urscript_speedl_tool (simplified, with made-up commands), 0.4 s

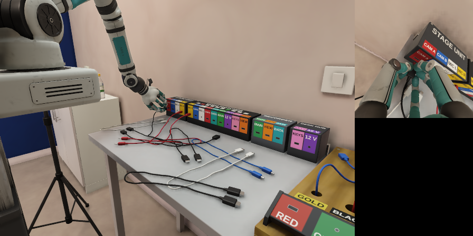R -87 284 1143, 56 68 47, 46 22 -86, 18, tips 0 -15 145, 12 -4 144, 7 11 144, -11 21 146, -19 -11 146. Base. Camera 350, -1 29 96, 100 3 0

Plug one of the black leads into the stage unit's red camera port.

speedl(in_tool([0.000, 0.000, 0.000, 0.00, 0.00, 0.00]), a=5)
rq_move(255)
set_thumb([0.000, 0.009, -0.005])
set_index([-0.017, 0.006, -0.008])
set_middle([-0.009, -0.013, -0.008])
set_ring([0.009, -0.013, -0.006])
set_little([0.015, 0.005, -0.008])
set_base([0.000, 0.000, 0.000])
